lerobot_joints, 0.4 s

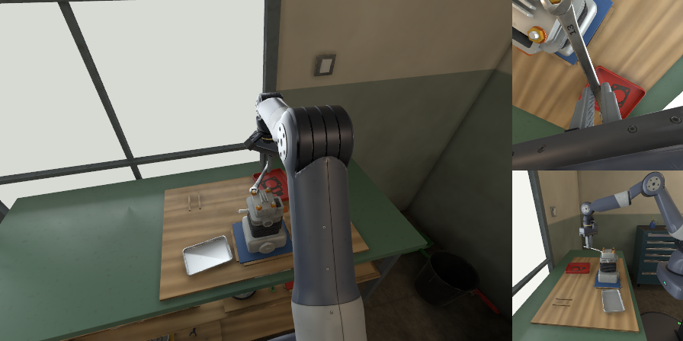R joints 6 45 57 1 77 33, 621 -48 231, 1 2 -100, 63 78 2, 13. Torso joints 543. Base. Camera 26 135 757, 73 -18 -66, -24 -97 0
{"j1.pos": 5.5, "j2.pos": 45.2, "j3.pos": 57.0, "j4.pos": 1.2, "j5.pos": 77.3, "j6.pos": 33.0, "grip.pos": 11, "t1.pos": 543.3, "forward.pos": 0.0, "left.pos": 0.0, "turn_left.pos": 0.0}

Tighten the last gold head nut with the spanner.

{"j1.pos": 6.2, "j2.pos": 44.6, "j3.pos": 58.1, "j4.pos": 0.2, "j5.pos": 77.6, "j6.pos": 35.8, "grip.pos": 0, "t1.pos": 543.3, "forward.pos": 0.0, "left.pos": 0.0, "turn_left.pos": 0.0}
